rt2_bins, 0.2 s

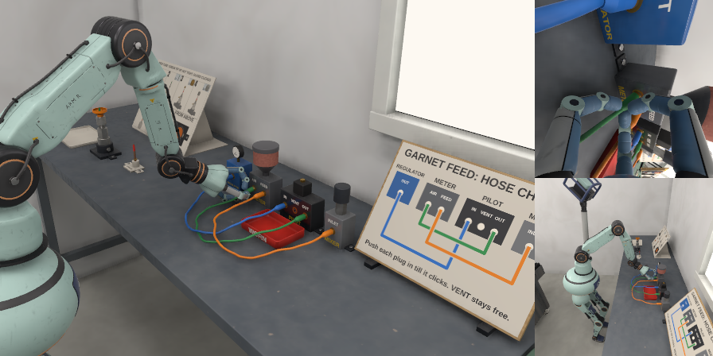R 599 84 883, 82 -20 -53, 34 -58 74, 8, tips 0 -12 134, 11 8 127, -8 6 133. Base. Camera -89 -1036 1533, 51 75 -42, 83 -56 0

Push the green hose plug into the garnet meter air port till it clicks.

0 128 128 128 128 128 128 255 128 129 128 128 128 128 128 128 127 128 128 128
